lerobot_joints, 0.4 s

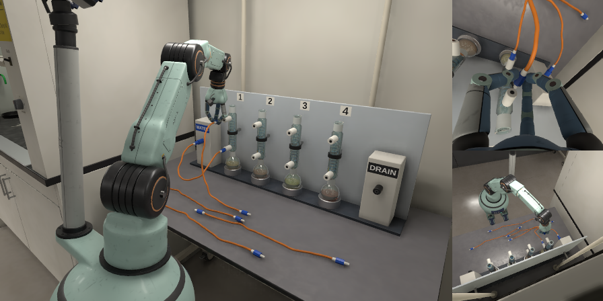R joints -24 32 60 6 70 -63, 566 285 301, 9 21 -97, 8 97 22, 6, tips 0 -24 145, 4 1 146, -5 2 147. Torso joints 264. Base. Camera -368 -545 629, 72 59 -35, 63 -77 -1
{"j1.pos": -23.6, "j2.pos": 32.4, "j3.pos": 60.0, "j4.pos": 6.3, "j5.pos": 70.2, "j6.pos": -63.3, "grip.pos": 5, "thumb_x.pos": 0.0, "thumb_y.pos": -24.1, "thumb_z.pos": 144.7, "index_x.pos": 3.9, "index_y.pos": 1.3, "index_z.pos": 146.2, "middle_x.pos": -5.2, "middle_y.pos": 1.8, "middle_z.pos": 146.8, "t1.pos": 263.7, "forward.pos": 0.0, "left.pos": 0.0, "turn_left.pos": 0.0}

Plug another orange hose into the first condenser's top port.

{"j1.pos": -22.9, "j2.pos": 35.7, "j3.pos": 54.1, "j4.pos": 6.4, "j5.pos": 73.3, "j6.pos": -66.2, "grip.pos": 32, "thumb_x.pos": 0.0, "thumb_y.pos": 9.7, "thumb_z.pos": 124.9, "index_x.pos": -36.1, "index_y.pos": -20.9, "index_z.pos": 99.1, "middle_x.pos": 35.8, "middle_y.pos": -20.7, "middle_z.pos": 97.5, "t1.pos": 263.7, "forward.pos": 0.0, "left.pos": 0.0, "turn_left.pos": 0.0}
